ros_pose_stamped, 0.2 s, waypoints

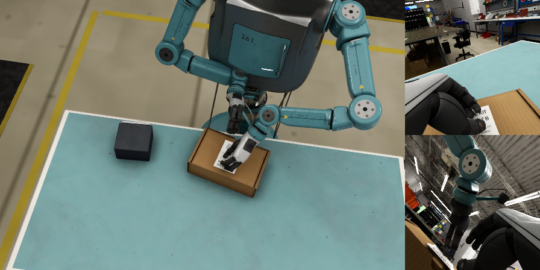R 363 6 116, 86 10 -50, 49 14 86, 28, tips 15 25 124, 21 68 125, 4 69 126. L 471 21 96, 7 -50 -87, -99 -14 0, 13, tips 15 -33 124, 21 -60 125, 4 -62 126. Base. Camera 1164 132 1365, -51 -15 -85, -36 93 5
right_pose: {position: {x: 0.3634, y: 0.0061, z: 0.1163}, orientation: {x: 0.548, y: 0.671, z: 0.358, w: 0.348}}
right_gripper: {position: 0.0284}
right_thumb: {thumb_x: 0.0151, thumb_y: 0.0253, thumb_z: 0.1243}
right_index: {index_x: 0.0214, index_y: 0.0684, index_z: 0.1250}
right_middle: {middle_x: 0.0043, middle_y: 0.0690, middle_z: 0.1255}
left_pose: {position: {x: 0.4711, y: 0.0210, z: 0.0964}, orientation: {x: 0.729, y: -0.633, z: 0.196, w: 0.170}}
left_gripper: {position: 0.0131}
left_thumb: {thumb_x: 0.0154, thumb_y: -0.0331, thumb_z: 0.1243}
left_index: {index_x: 0.0210, index_y: -0.0603, index_z: 0.1254}
left_middle: {middle_x: 0.0039, middle_y: -0.0621, middle_z: 0.1264}
base: {forward: 0.0000, left: 0.0000, turn_left: 0.000}

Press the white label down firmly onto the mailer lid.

right_pose: {position: {x: 0.3596, y: -0.0438, z: 0.1343}, orientation: {x: 0.550, y: 0.670, z: 0.360, w: 0.345}}
right_gripper: {position: 0.0571}
right_thumb: {thumb_x: 0.0151, thumb_y: 0.0073, thumb_z: 0.1243}
right_index: {index_x: 0.0214, index_y: 0.0854, index_z: 0.1250}
right_middle: {middle_x: 0.0044, middle_y: 0.0840, middle_z: 0.1255}
left_pose: {position: {x: 0.4666, y: 0.0214, z: 0.1044}, orientation: {x: 0.729, y: -0.633, z: 0.195, w: 0.171}}
left_gripper: {position: 0.0167}
left_thumb: {thumb_x: 0.0155, thumb_y: -0.0329, thumb_z: 0.1244}
left_index: {index_x: 0.0210, index_y: -0.0603, index_z: 0.1257}
left_middle: {middle_x: 0.0034, middle_y: -0.0688, middle_z: 0.1289}
base: {forward: 0.0000, left: -0.0001, turn_left: 0.000}
